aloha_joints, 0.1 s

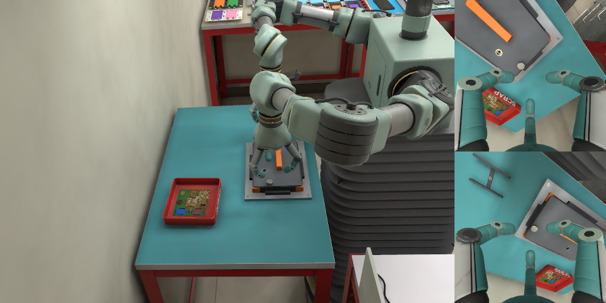R joints 103 16 -92 113 -111 105 152, 396 -7 112, 0 0 -100, -1 100 0, 58, tips 0 -36 139, 33 19 140, -32 19 140. L joints 120 49 -115 125 -103 93 -154, 399 229 111, 0 0 -100, -96 27 0, 58, tips 0 37 139, 32 -19 139, -33 -19 139. Torso joints 253. Base. Camera 403 1055 825, 10 -78 -62, -99 -6 -9
[2.100, 0.858, -2.006, 2.176, -1.793, 1.627, -2.688, 0.41, 0.000, 0.037, 0.139, 0.032, -0.019, 0.139, -0.033, -0.019, 0.139, 1.799, 0.277, -1.601, 1.964, -1.941, 1.836, 2.657, 0.41, 0.000, -0.036, 0.139, 0.033, 0.019, 0.140, -0.032, 0.019, 0.140, 0.253, 0.000, 0.000, 0.000]

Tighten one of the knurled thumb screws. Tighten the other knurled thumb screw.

[2.296, 1.013, -2.056, 2.203, -1.746, 1.786, -2.893, 0.41, 0.000, 0.036, 0.138, 0.032, -0.020, 0.140, -0.033, -0.019, 0.139, 1.891, 0.415, -1.519, 2.129, -1.844, 1.909, 2.664, 0.42, 0.000, -0.037, 0.139, 0.033, 0.018, 0.140, -0.033, 0.019, 0.140, 0.254, 0.000, 0.000, 0.000]
